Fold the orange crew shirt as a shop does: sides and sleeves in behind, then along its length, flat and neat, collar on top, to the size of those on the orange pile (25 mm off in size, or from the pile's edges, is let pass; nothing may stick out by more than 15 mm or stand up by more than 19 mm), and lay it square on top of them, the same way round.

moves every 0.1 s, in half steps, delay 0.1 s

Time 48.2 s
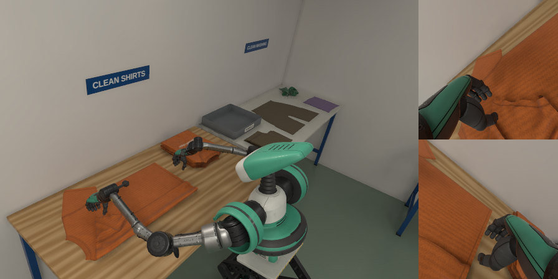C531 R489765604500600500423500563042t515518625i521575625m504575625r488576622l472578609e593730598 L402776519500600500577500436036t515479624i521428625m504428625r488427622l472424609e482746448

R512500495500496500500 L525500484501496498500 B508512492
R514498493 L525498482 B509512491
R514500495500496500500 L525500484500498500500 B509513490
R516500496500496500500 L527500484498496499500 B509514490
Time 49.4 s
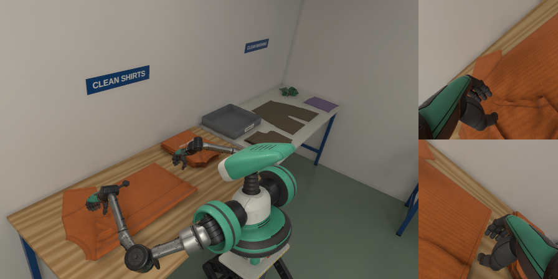C531 R489765604500600500423500563042t515518625i521575625m504575625r488576622l472578609e593731596 L402776519500600500577501437036t515479624i521428625m504428625r488427622l472424609e464749432

R517498492500496500500 L530500481498496499500 B510516490
R515500491500496500500 L530500481498496499500 B511515489
R516500494500496500500 L530500481 B510515489
R516500494500496500500 L530498481500496500500 B510515489
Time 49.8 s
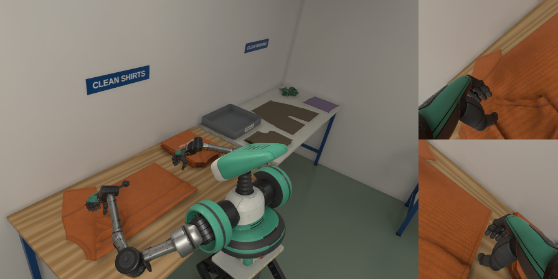C531 R489765603500600500422499563042t515518625i521575625m504575625r488576622l472578609e592731595 L402776519500600500577500437036t515479624i521428625m504428625r488427622l472424609e457749428

R517500492500496500500 L528500480500496500500 B509515490
R515498491500496500500 L528500480501496498500 B509514490
R514500493498496499500 L525500482501496498500 B509513491
R516498496500496500500 L527498484e503480474 B509513491
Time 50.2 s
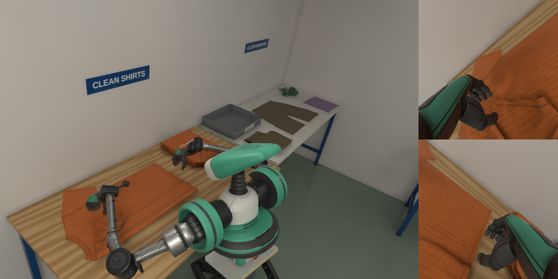C531 R489765603500600500423499563042t515518625i521575625m504575625r488576622l472578609e593731593 L402776518500600500577500437036t515479624i521428625m504428625r488427622l472424609e450747424

R515498498500496500500 L526498486498496499500 B509513491
R512498495500496500500 L525500484 B508512491
R512498493500496500500 L521500483500496500500 B508511492
R512500495 L520500487 B507511493
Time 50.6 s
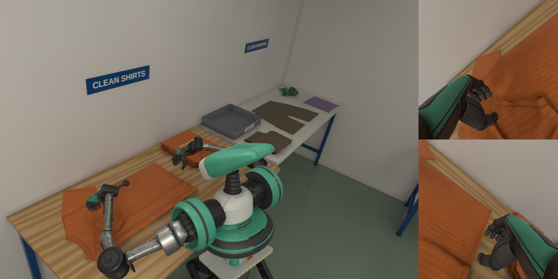C531 R489765603500600500422500563042t515518625i521575625m504575625r488576622l472578609e592731592 L402776519500600500577500437036t515479624i521428625m504428625r488427622l472424609e443743421

R512500495500498500500 L520498489500498500500 B506510493
R509500496 L520500489 B506509493
R511498497500496500500 L518498488500498500500 B506508494
R509498496 L517498490500498500500 B505508495
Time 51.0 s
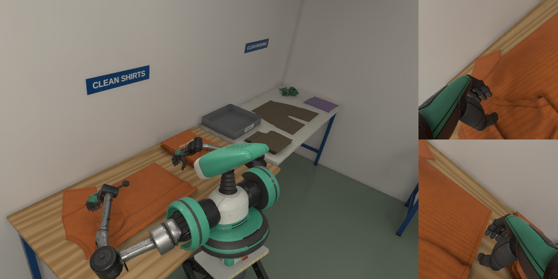C531 R489765603500600500423500563042t515518625i521575625m504575625r488576622l472578609e592732591 L402776519500600500577500437036t515479624i521428625m504428625r488427622l472424609e438740419

R507500496 L513500491 B504507495
R507500496 L511498490500498500500 B504506496
R507500498500498500500 L508500492 B503505497
L507500496 B502504497
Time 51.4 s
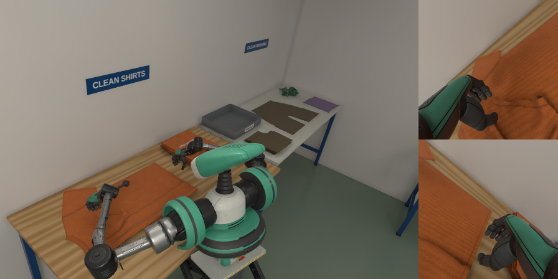C531 R489764603500600500423499563042t515518625i521575625m504575625r488576622l472578609e592731590 L402776518500600501577501437036t515479624i521428625m504428625r488427622l472424609e434736418

R502498499 L507498498 B502503497
R502498499 L505498497
hold
hold
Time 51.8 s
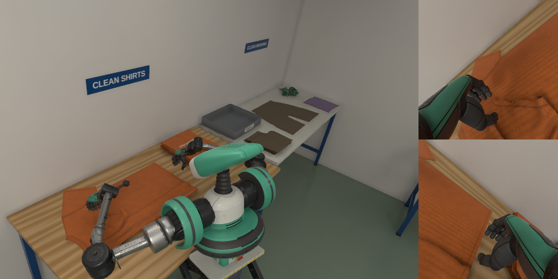C531 R489765603500600500422499563042t515518625i521575625m504575625r488576622l472578609e592731589 L402776519500600500577501436036t515479624i521428625m504428625r488427622l472424609e432735418

hold
hold
hold
L500506500
L501512498
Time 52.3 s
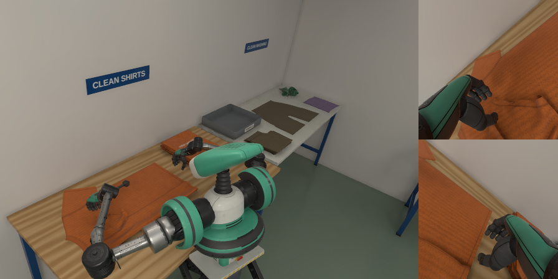C531 R489765603500600500422500563042t515518625i521575625m504575625r488576622l472578609e592731589 L402776519500600500577500436036t515479624i521428625m504428625r488427622l472424609e432735417

L501516498
L499518498
L499522498
L499524496
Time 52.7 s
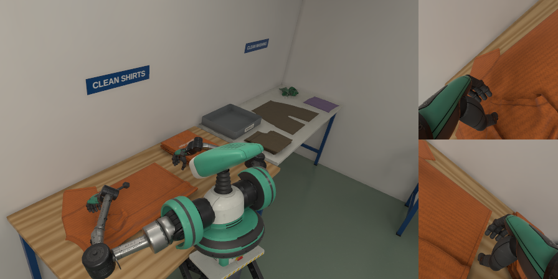C531 R489765603500600500422500563042t515518625i521575625m504575625r488576622l472578609e592731589 L402779518500600500577500436036t515479624i521428625m504428625r488427622l472424609e433735417

L499522498
L499524496
L499522498
L501520498
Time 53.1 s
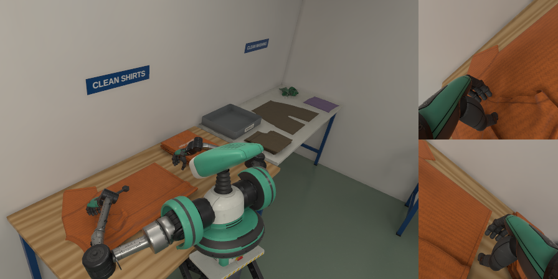C531 R489765603500600500422500563042t515518625i521575625m504575625r488576622l472578609e592731589 L401784518500600500577500436036t515479624i521428625m504428625r488427622l472424609e433736416

L501518498
L501516498
hold
L500502500
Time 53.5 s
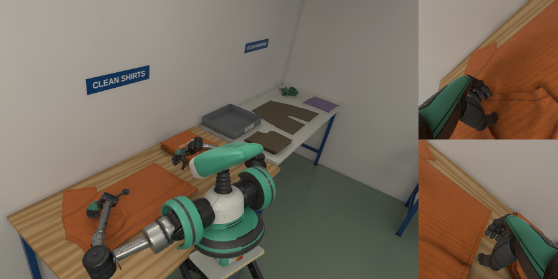C531 R489765603500600500422500563042t515518625i521575625m504575625r488576622l472578609e592731589 L401788517500600500577500436036t515479624i521428625m504428625r488427622l472424609e433736416

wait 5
L498500499
hold
hold
hold
L503500497t500495500i500505500m500505500r500505500l500504500
L505500495
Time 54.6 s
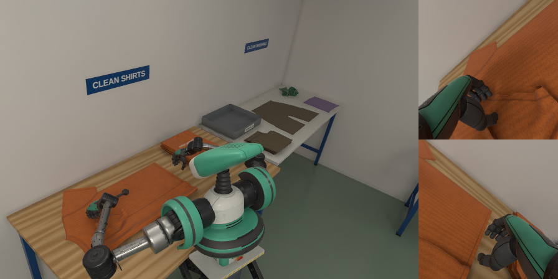C531 R489765603500600500422500563042t515518625i521575625m504575625r488576622l472578609e592731589 L401788517500600500577500436036t515479624i521428625m504428625r488427622l472425609e434737416

L505500495i500505500m500505500r500505500l500504500
L505500495t500496500i500505500m500505500r500505500l500505500
L505500495498500499500t500496500i500505500m500505500r500505500l500505500
L505500495t500496500i500506500m500505500r500505500l500505500
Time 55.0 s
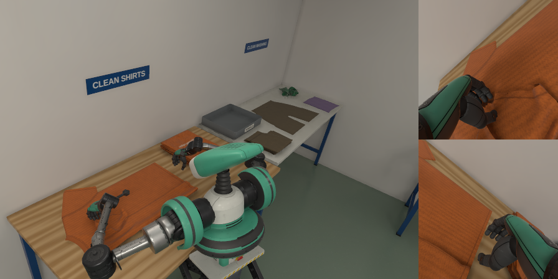C531 R489765603500600500422500563042t515518625i521575625m504575625r488576622l472578609e592731589 L402788516500600500577501436024t516473624i521435626m504435626r488434622l472431609e433735415

L505500497t499496500i500506500m500506500r500505500l500506500
L505500495t499496500i500506500m500506500r500505500l500506500
L507500496t500496500i500506500m500506500r500505500l500506500
L507500496t500496500i500506500m500506500r500505500l500506500
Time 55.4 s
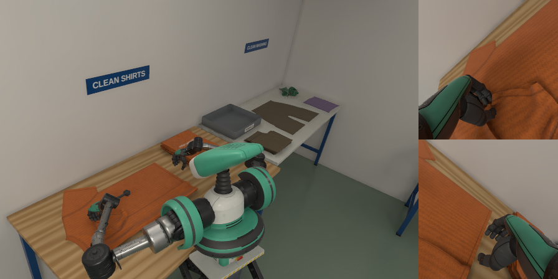C531 R489765603500600500422500563042t515518625i521575625m504575625r488576622l472578609e592731589 L403788515500600500577500436012t515468624i521441626m504441626r488440622l472438610e433733415

L505500497t500496500i500507500m500506500r500505500l500506500
L505500495t500495500i500507499m500506499r500505500l501506500
Lt500495500i500508498m500506499r500505500l501506500
Lt500494500m500506500r500505500l500506500
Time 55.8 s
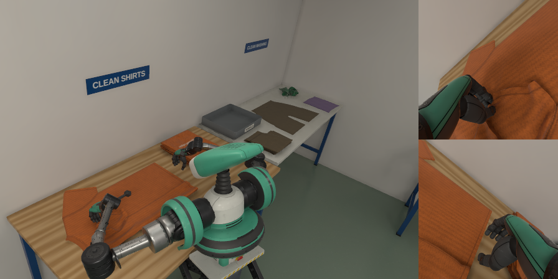C531 R489765603500600500422500563042t515518625i521575625m504575625r488576622l472578609e592731589 L404788515500600500577500436001t515464625i521448626m504448626r488447622l472446610e433731414

Lt500493500r500506500
Lt500495499i499503499m500502499
L500498500t501482494i498510496m501506497
L500494500t503471488i497516493m501509495
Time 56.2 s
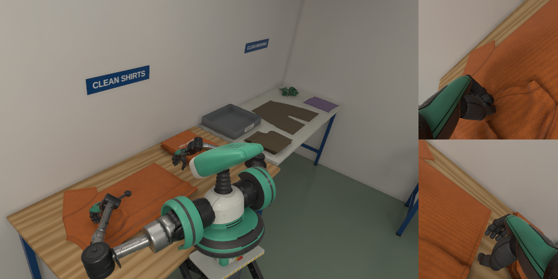C531 R489765603500600500422500563042t515518625i521575625m504575625r488576622l472578609e592731589 L404788515500600500577500436000t515464626i522449626m504450626r488453622l472451610e433730414

L501486498t504464483i497521490m501511494
L501478496m501511494
L502474494i493518491
L502472494
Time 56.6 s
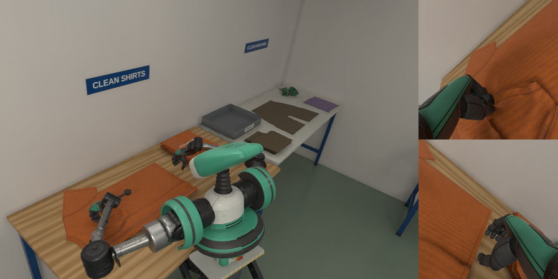C531 R489765603500600500422500563042t515518625i521575625m504575625r488576622l472578609e592731589 L404785514500600500577500436000t514461625i523450626m502453625r488453622l472451610e433727414

L502472492i496520490
L502476492e500430500
L501484496
L501494498
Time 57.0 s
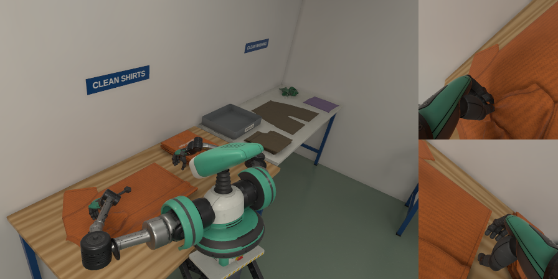C531 R489765603500600500422500563042t515518625i521575625m504575625r488576622l472578609e592731589 L405780513500600500577500436000t514460625i522449626m502453625r488453622l472451610e433716413

hold
hold
hold
hold
L501486498
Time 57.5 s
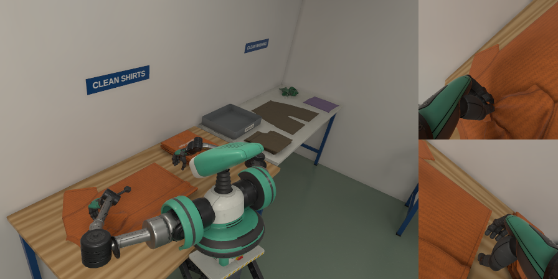C531 R489765603500600500422500563042t515518625i521575625m504575625r488576622l472578609e592731589 L405780513500600500577500436000t514460625i522449626m502453625r488453622l472451610e433713413

L502474494501498498500
L504466491499498498500
L505466489
L507462489497500497500
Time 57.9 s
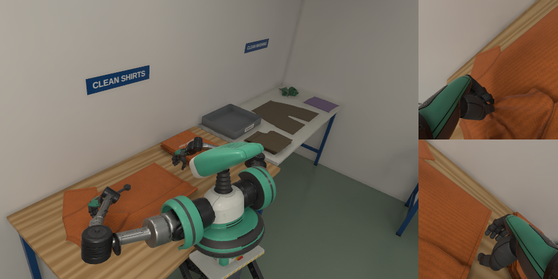C531 R489765603500600500422500563042t515518625i521575625m504575625r488576622l472578609e592731589 L405776512501600500578499437000t514460625i522449626m502453625r488453622l472451610e434707413

L507458487
L512456485497500497500
L515454483497500495500
L517456482497500495500
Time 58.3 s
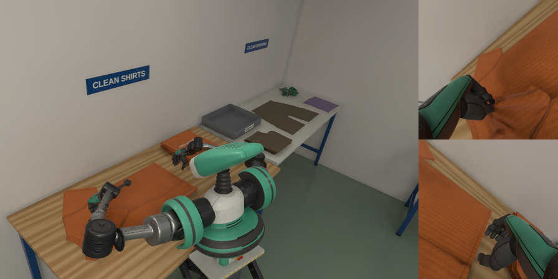C531 R489765603500600500422500563042t515518625i521575625m504575625r488576622l472578609e592731589 L407768509502600498577497437000t514460625i522449626m502453625r488453622l472451610e437698412

L520456480497500495500
L522460479495500495500
L524462477495500495500
L524466477495500495500
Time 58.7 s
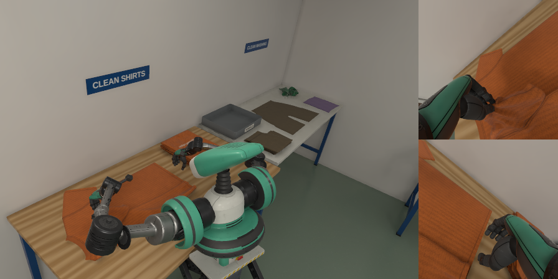C531 R489765603500600500422500563042t515518625i521575625m504575625r488576622l472578609e592731589 L411759505506600496577493437000t514460625i522449626m502453625r488453622l472451610e442691409

L524470477495500495500
L524476479
L523478481497500497500
L521482483497500497500
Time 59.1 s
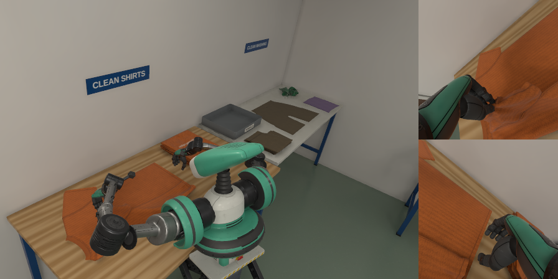C531 R489765603500600500422500563042t515518625i521575625m504575625r488576622l472578609e592731589 L416753501509599493577489437000t514460625i522449626m502453625r488453622l472451610e448687406

L519484484497500495500
L511490488
L505496495
hold
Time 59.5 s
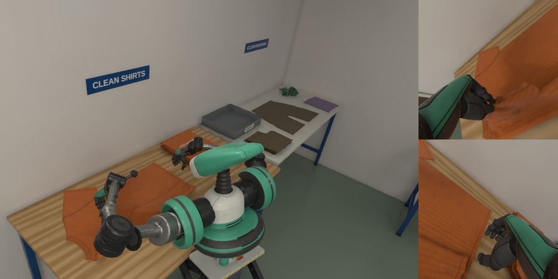C531 R489765603500600500422500563042t515518625i521575625m504575625r488576622l472578609e592731589 L420750498511599491576486437000t514460625i522449626m502453625r488453622l472451610e451685403

hold
hold
hold
hold
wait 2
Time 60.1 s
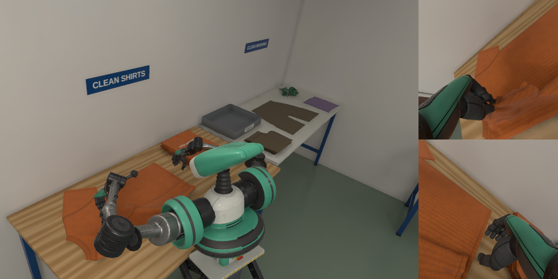C531 R489765603500600500422500563042t515518625i521575625m504575625r488576622l472578609e592731589 L420750498511599491576486437000t514460625i522449626m502453625r488453622l472451610e451685403

R503504495 L500500500
R509508490 L501500502
R512514485 L501502502
R512514485 L501502502
R511518482 L503502503
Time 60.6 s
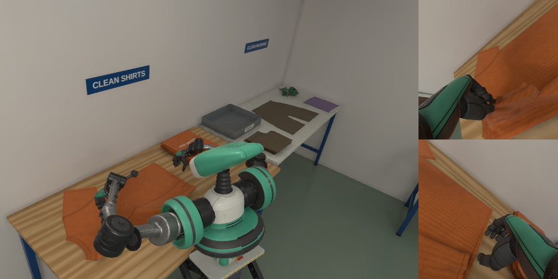C531 R490766602499600500422499563042t515518625i521575625m504575625r488576622l472578609e594732589 L420751498511599491576486437000t514460625i522449626m502453625r488453622l472451610e451685404

R513520483 L503502505
R513524481 L503504505e500496506
R513524483 L503504505
R513528483 L503504503
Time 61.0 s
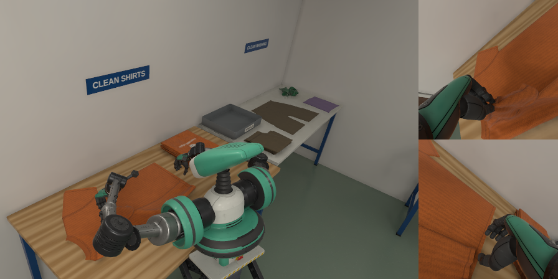C531 R493770598499600500422499563042t515518625i521575625m504575625r488576622l472578609e597733588 L420751499511599491576486437000t514460625i522449626m502453625r488453622l472451610e450685405

R513528483 L503502505
R511530482501502498500 L503504503
R510530484 L503504505
R507528487 L503504505
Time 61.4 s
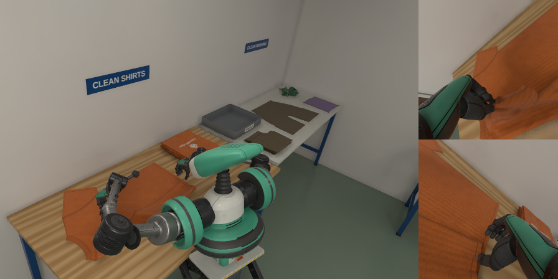C531 R495776594500600500423500563042t515518625i521575625m504575625r488576622l472578609e599735587 L421752500511599491576486437000t514460625i522449626m502453625r488453622l472451610e450685405

R506528491 L503504505
R504526491 L503502503
R506524493 L503502503
R503520495 L503502503
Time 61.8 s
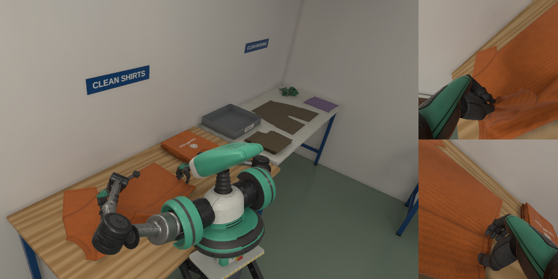C531 R496782592500600500423500564042t515518625i521575625m504575625r488576622l472578609e601737587 L422753501511599491576486437000t514460625i522449626m502453625r488453622l472451610e449686406

R503518497
R501512496
L500500500
hold
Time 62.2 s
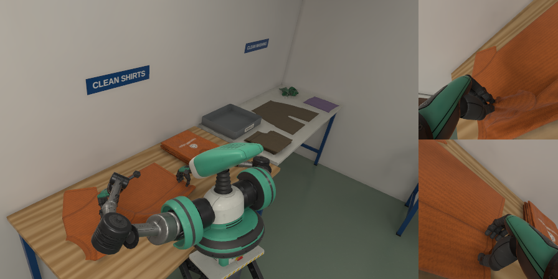C531 R497785591500600500423500564042t515518625i521575625m504575625r488576622l472578609e601739586 L422754501511599491576486437000t514460625i522449626m502453625r488453622l472451610e449686406

hold
hold
hold
R498498499
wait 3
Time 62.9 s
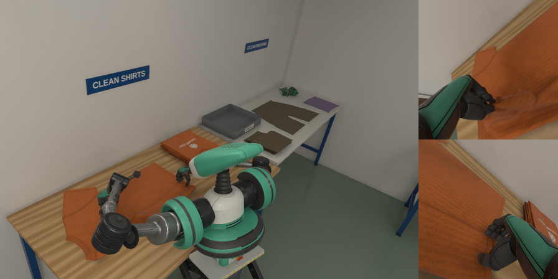C531 R497785591500600500423500564042t515518625i521575625m504575625r488576622l472578609e601739586 L422754501511599491576486437000t514460625i522449626m502453625r488453622l472451610e449686406

R502504501
R502506499
R502510499
R502510499
R502510499
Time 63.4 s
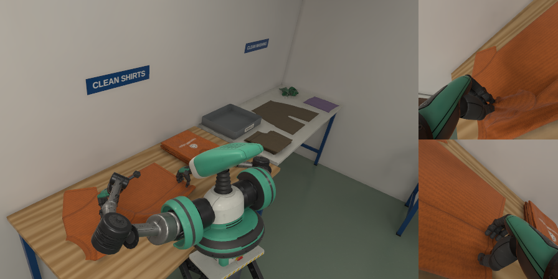C531 R497786591500600500423500564042t515518625i521575625m504575625r488576622l472578609e601739586 L422754501511599491576486437000t514460625i522449626m502453625r488453622l472451610e449686406

R502508499
hold
R501502498
hold
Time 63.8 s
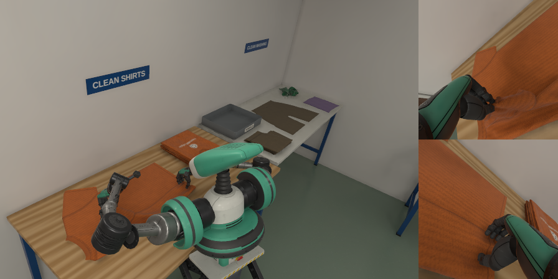C531 R497788591500600500423500564042t515518625i521575625m504575625r488576622l472578609e602740586 L422754501511599491576486437000t514460625i522449626m502453625r488453622l472451610e449686406

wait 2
R504498499t500495500i500505500m500505500r500505500l500504500
R508498500t500489500i500511500m500510500r500510500l500510500
R513500499t500488500i500512500m500511500r500511500l501509501
R515500500
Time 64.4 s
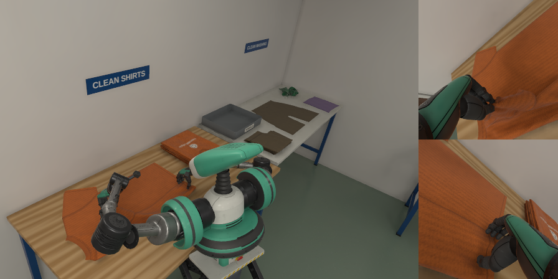C531 R498788591500600500423500564056t515511625i521582625m504582625r488583622l472585609e603739586 L422754501511599491576486437000t514460625i522449626m502453625r488453622l472451610e449686406

R516500500
R517498498l500502500
R517500498
R517500498
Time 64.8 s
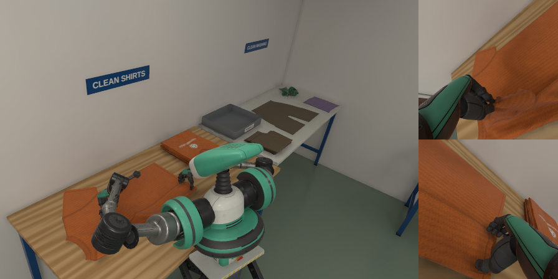C531 R502788590500600500423500564067t515506625i521588625m504587625r488588622l473588609e606739585 L422754501511599491576486437000t514460625i522449626m502453625r488453622l472451610e449686406

R516500500
R516500500
R513500497
R511500499
